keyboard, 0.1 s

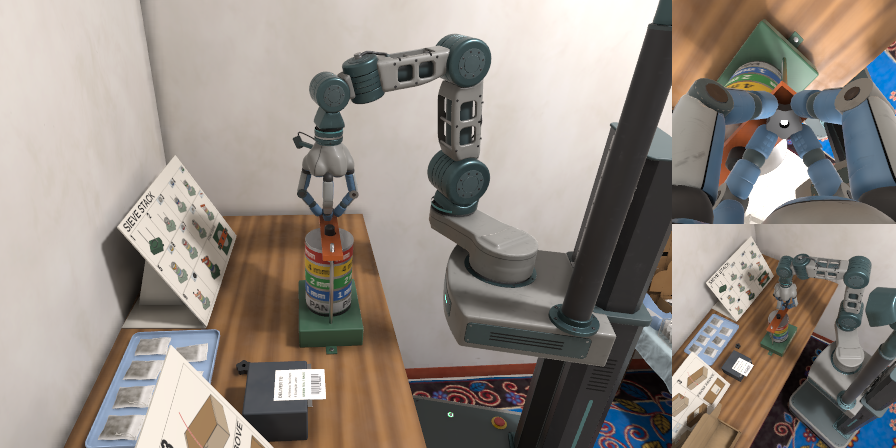R -9 474 952, 0 100 0, 100 0 1, 23, tips 0 -21 156, 22 0 157, 0 22 157, -21 0 156. Base. Camera 1529, 1 47 88, 100 -2 0

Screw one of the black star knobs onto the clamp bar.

> e5 x14
